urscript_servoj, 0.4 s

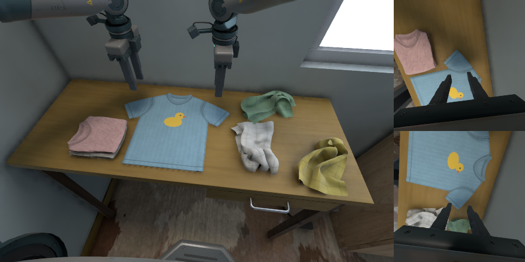R joints 115 5 -127 81 -57 63 -35, 654 0 975, 0 -1 -100, 100 8 -1, 49. L joints 105 43 -110 93 -79 80 -47, 652 291 975, 0 0 -100, 100 -7 0, 49. Torso joints 697. Base. Head 7 53. Camera 130 11 1414, 60 7 -80, 12 -99 0
servoj([1.9985, 0.0882, -2.2231, 1.4103, -0.9904, 1.1072, -0.6164]) # right
rq_move(157) # right
servoj([1.8336, 0.7530, -1.9162, 1.6161, -1.3831, 1.3990, -0.8249]) # left
rq_move(157) # left
set_torso([0.697])
set_base([0.000, 0.000, 0.0000])
set_head([0.1219, 0.9205])

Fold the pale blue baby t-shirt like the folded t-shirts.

servoj([1.8489, 0.0358, -2.2348, 1.3358, -1.0960, 1.0429, -0.5017]) # right
rq_move(169) # right
servoj([1.7218, 0.7423, -1.9684, 1.5747, -1.4620, 1.2685, -0.7653]) # left
rq_move(169) # left
set_head([0.1202, 0.9188])
